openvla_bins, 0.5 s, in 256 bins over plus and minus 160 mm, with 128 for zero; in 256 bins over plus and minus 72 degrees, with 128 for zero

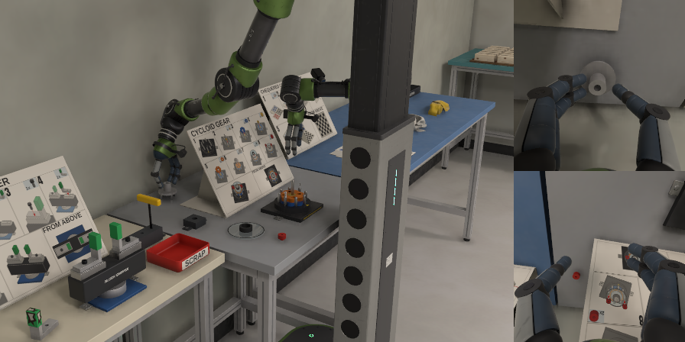R 137 -88 2337, -1 94 34, -32 32 -89, 81, tips 0 -50 145, 12 49 147, -12 48 147. L -305 36 2205, 0 94 35, -58 28 -76, 36, tips 0 27 145, 12 -26 146, -12 -26 147. Base. Camera 856, 0 -94 -35

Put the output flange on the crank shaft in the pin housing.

128 128 128 128 128 128 164 128 128 128 128 128 128 128 128 128 128 131 129 128 128 128 65 128 124 128 128 131 128 128 131 128 128 128 128
